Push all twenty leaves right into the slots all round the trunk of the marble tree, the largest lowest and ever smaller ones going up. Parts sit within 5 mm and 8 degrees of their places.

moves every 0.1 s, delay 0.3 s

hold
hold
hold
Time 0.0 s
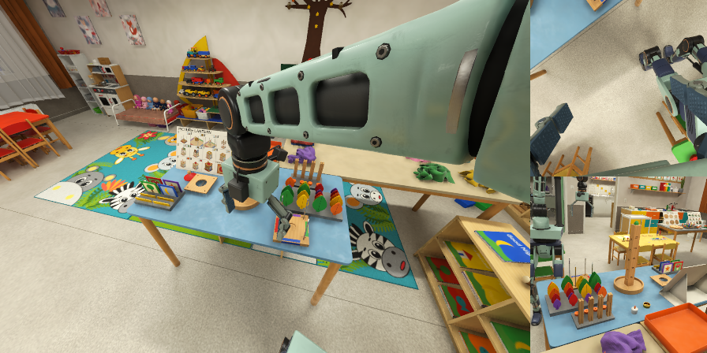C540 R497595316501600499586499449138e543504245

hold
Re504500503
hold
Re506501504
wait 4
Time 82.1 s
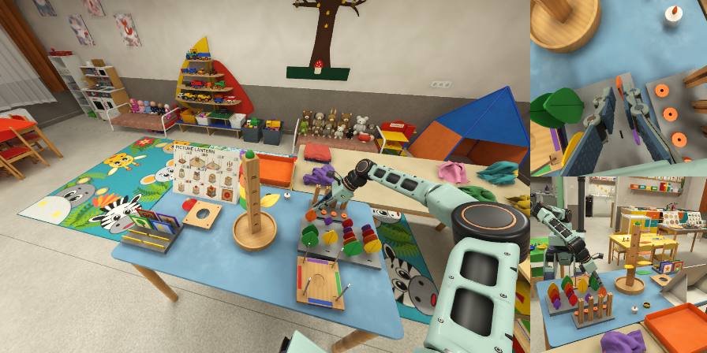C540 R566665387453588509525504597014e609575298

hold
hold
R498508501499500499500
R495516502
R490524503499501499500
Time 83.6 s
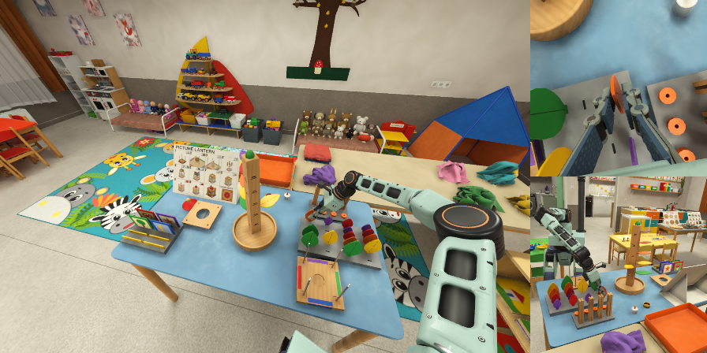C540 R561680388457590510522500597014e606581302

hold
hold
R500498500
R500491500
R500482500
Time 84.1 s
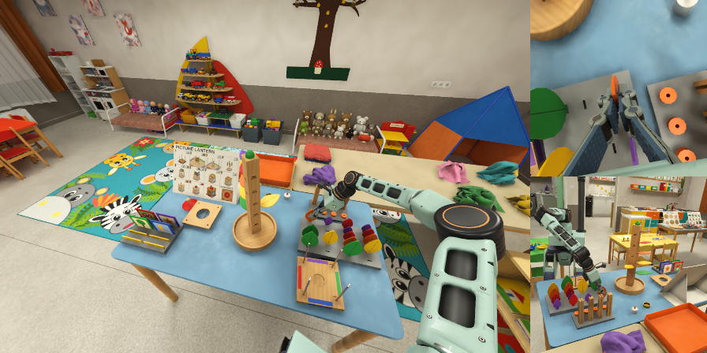C540 R561680387457590509522500597003e606581302

R497477499497502502500
R493474498494504505500
R488475497491507508500
R486477496489508510500
R485478496487509511500
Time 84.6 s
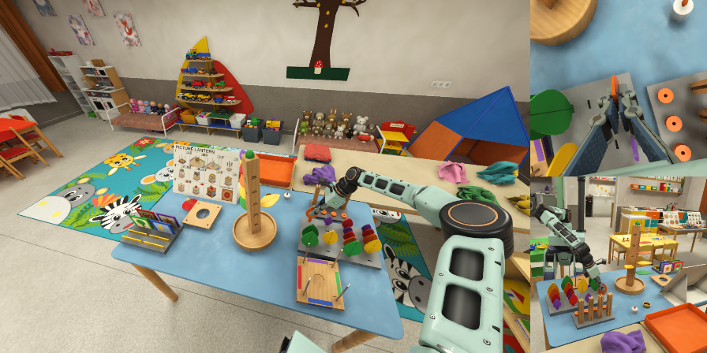C540 R561672387455589508525504597003e606576301

R484479496487509511500
R484480497488509511500
R485480497487509511500e499509502
R486481497487509511500
R486481497487509511500
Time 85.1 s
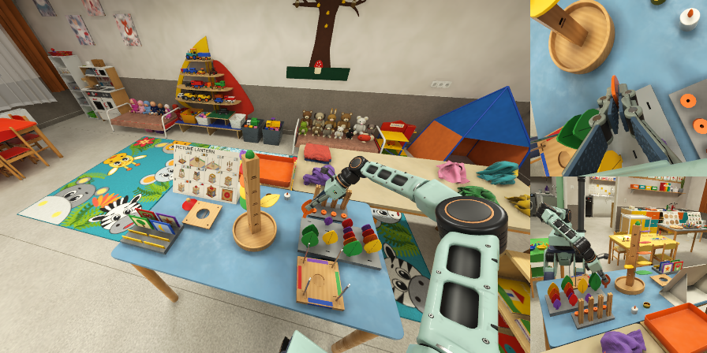C540 R553660385441580498537529588003e604577303

R486481498487509511500
R486480499487509511500
R486480499487508511500
R486481500488508511500
R486482501488508511500
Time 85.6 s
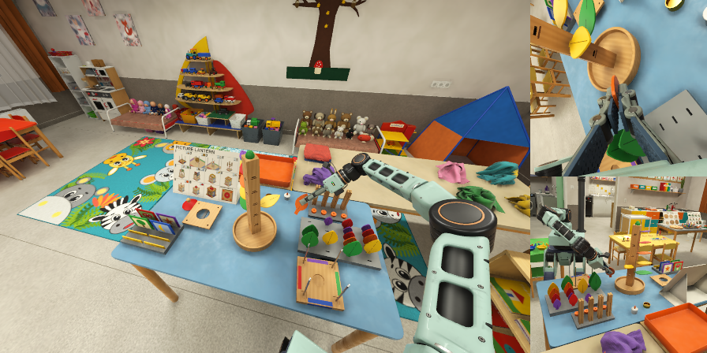C540 R546650384427567493543554572003e603581304

R486483502487508512500
R484484504487508512500
R482486506487508511500
R481488507487509511500
R480489510487509511500
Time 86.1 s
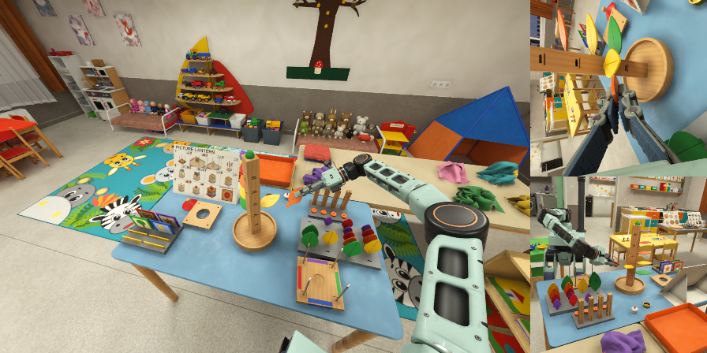C540 R538640384413549491539578549003e603584305

R481491511487508511500
R481493512488508510500
R484494510491507508500
R489495507494505506500
R495497504497503503500
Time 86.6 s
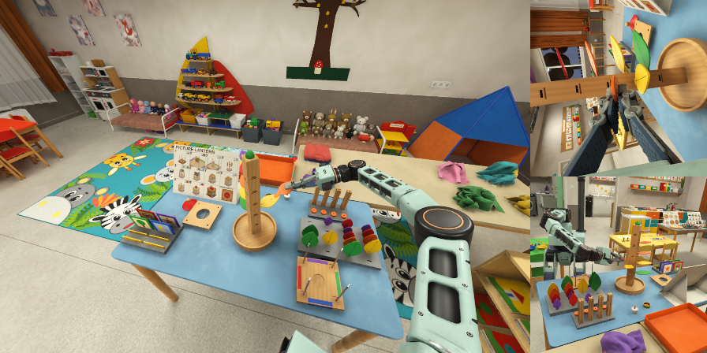C540 R527633389404529496527594522003e601590307

hold
R500500500500500500500
hold
R499501499
R494501496
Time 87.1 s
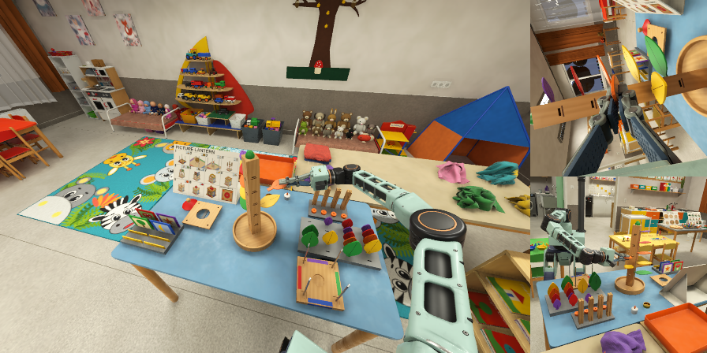C540 R522631392402520501520597510003e601592308

R488502493
R483503491500499500500e504500496
R482503491e504502496
R486503493
R490503494
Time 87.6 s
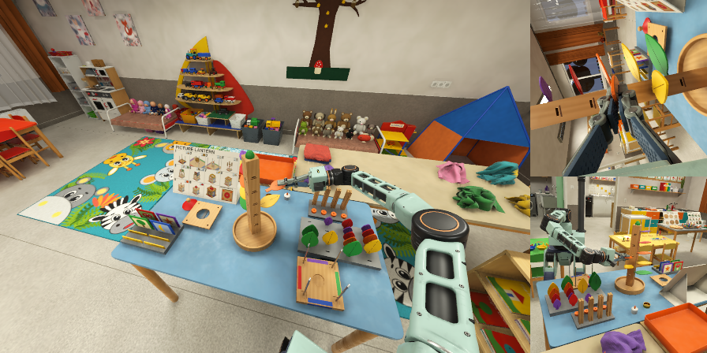C540 R519632390402520501520598510003e602592307

R492502495
R492502496
R492502496
R493502496
R493502496
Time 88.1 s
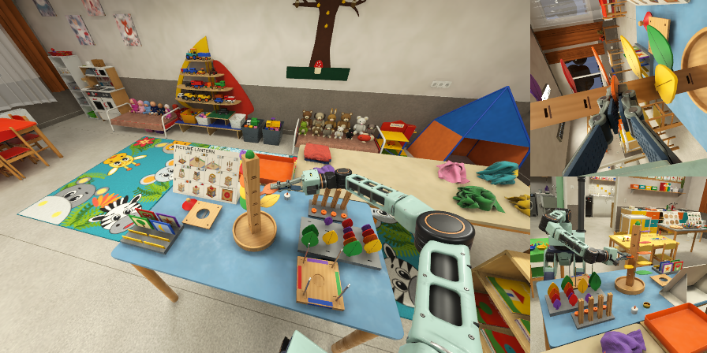C540 R512633386402520500520598510003e603592306

R495502497
hold
hold
hold
R499501499e496488502
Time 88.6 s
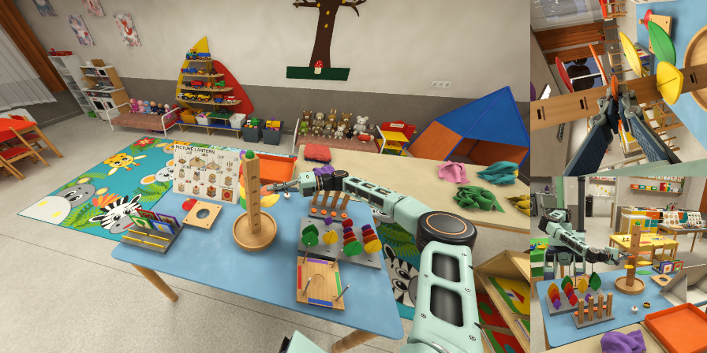C540 R509634385402520500519598510003e603592305

Re490477507
Re487474508
Re484472508
Re482474509
R498500499e481476509
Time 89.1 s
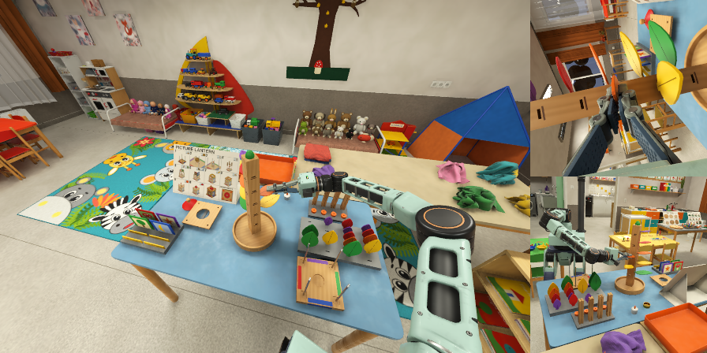C540 R509634385402519500519598510003e601586307

Re479477509
Re477478509
Re481484507
hold
hold
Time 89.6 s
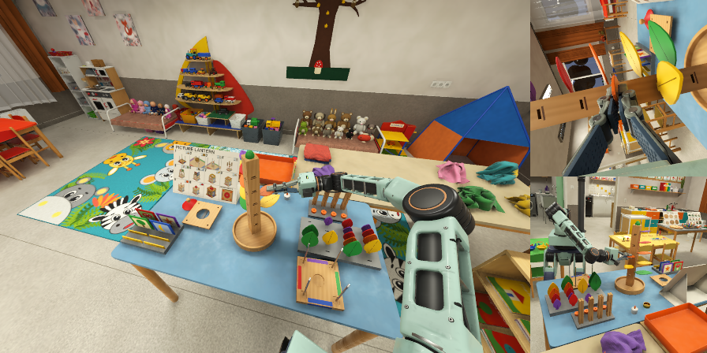C540 R509634385402519500519598510003e591573311

R498501499500499499514
hold
hold
hold
R501499501
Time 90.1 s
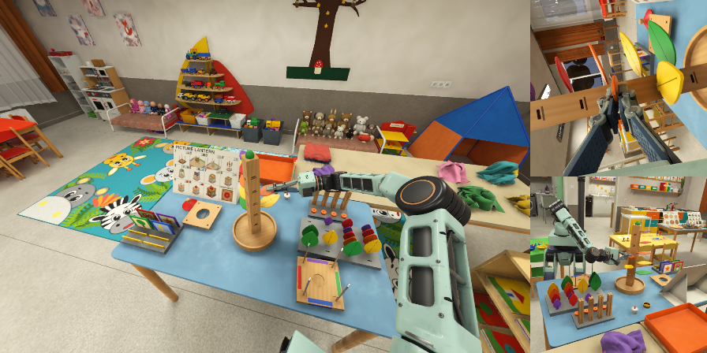C540 R509634384402520500520597510012e588571312

R508498501
R518496500
R527495499501500500500
R530495497503499499500
R527500494506497495500
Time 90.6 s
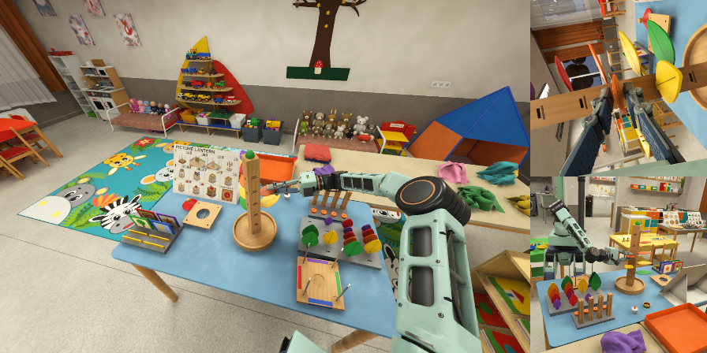C540 R511634384402520499520597510020e589571312

R523505491511495492500
R519509489514493491500
R518512488514493490500
R518513488514493489500
R517513488514492489494
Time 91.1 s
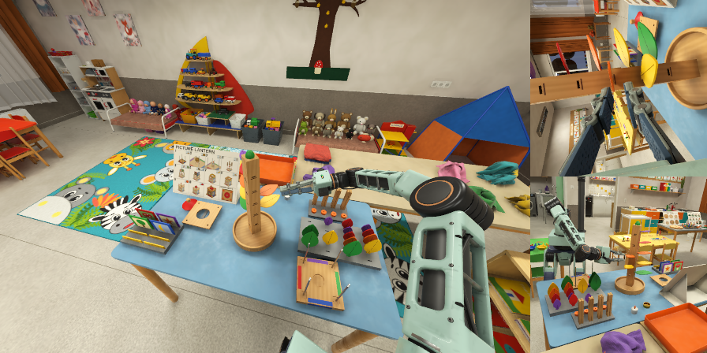C540 R526635381405530497528592527020e593568308

R517514489514492489500
R517514489514492489500
R518513489514492489500
R518512489514492489500
R519512489514492489500
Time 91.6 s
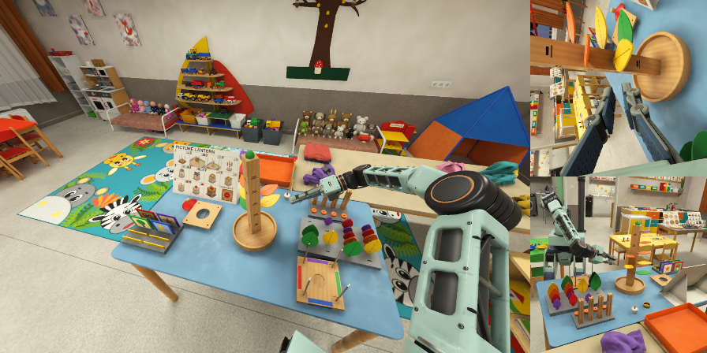C540 R536642375413549495539574554014e595560304

R519513489513491489500
R519513489513491489500
R519512489513491489500
R520512488513491488500
R520512489513491488500
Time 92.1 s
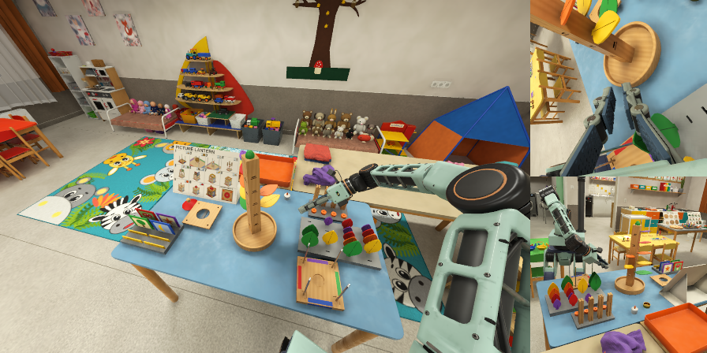C540 R546649369425566497540549577014e597552298

R519513490513491489500
R519513490512490489500
R519514491512490489500
R518514492512491489500
R516512493510493490500
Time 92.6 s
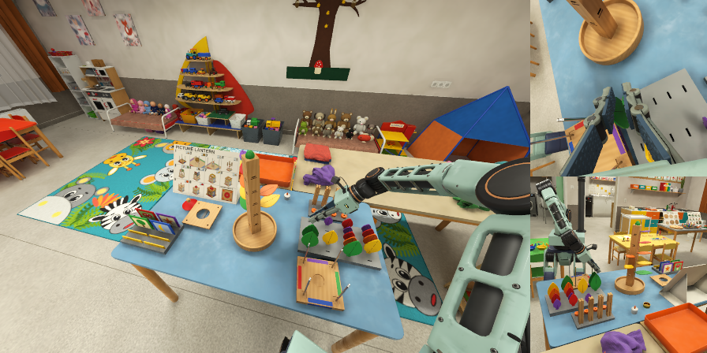C540 R557656363440580504532520593014e598545291

R511509495507494492500
R506505498504496496500
R503502499
hold
hold
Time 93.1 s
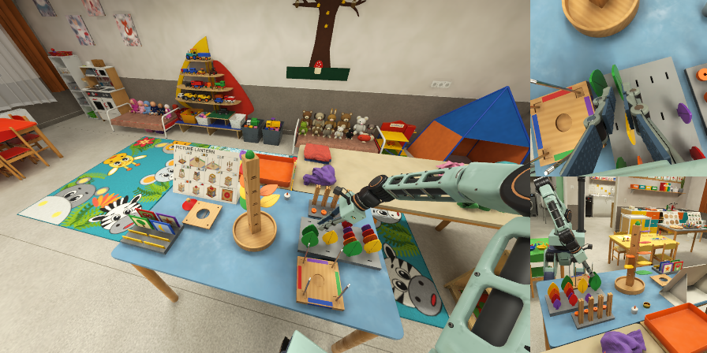C540 R564661360451587510522501598014e598541287

R494509500500501499500
R489519501
R485527503500501500500e497513515
R484530504
R486526504
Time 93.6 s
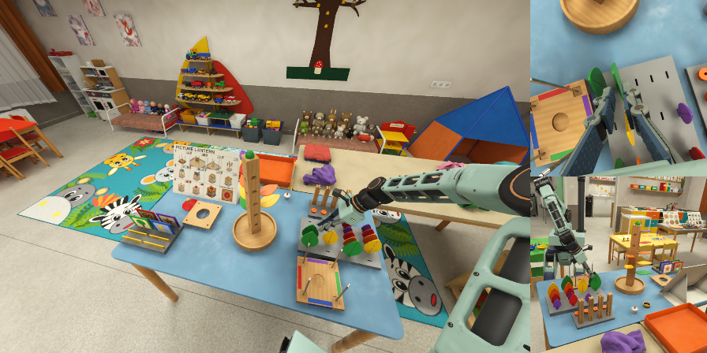C540 R562665360452587511522500598014e598543289

R490518502
R495509501
hold
hold
R500500500500500500486
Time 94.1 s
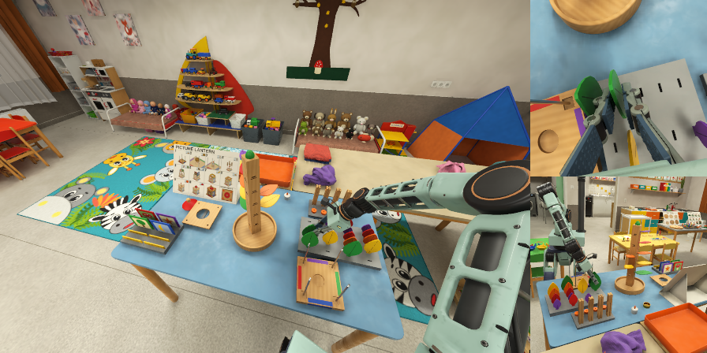C540 R555677361452587511522500598014e598549295

R500500500
hold
hold
hold
hold
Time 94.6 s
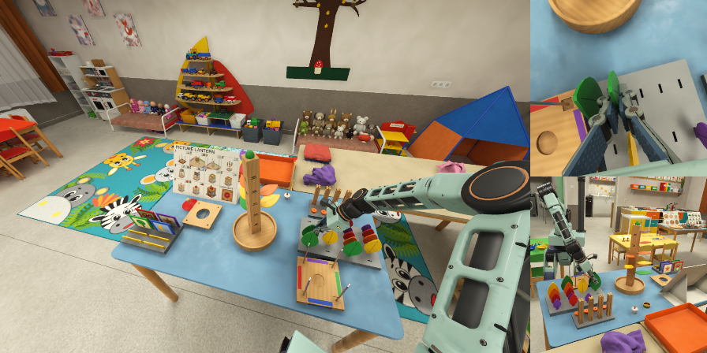C540 R555677361452587511522500598004e597550296

R500498500
R500491500
R500483500
R498481502498501502500
R495484505495503504500
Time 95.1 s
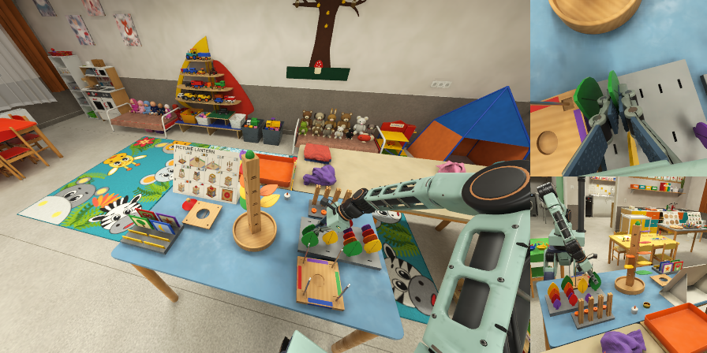C540 R555676361452587511522500598003e597550295

R491489509492506507500
R489493511489508509500
R488497513488509510500
R487499514487509511500
R488499513487509511500
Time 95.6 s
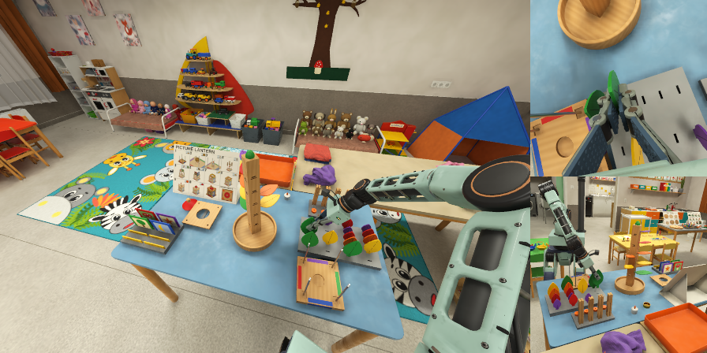C540 R553668364446584506528511595003e596547295

R488498513488510511500
R487498513488510511500
R487499514487509511500
R488500514487509511500
R488499513487510511500
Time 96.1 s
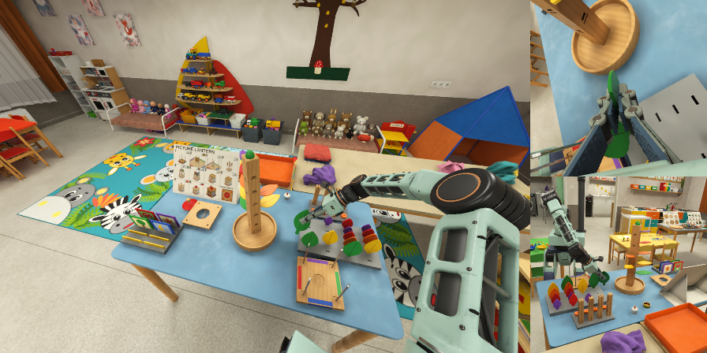C540 R546667371431572498540540583003e595559303

R488499513488510511500
R488499514488509511500
R488499515487509511500
R488499515487509511500
R489499515487509511500
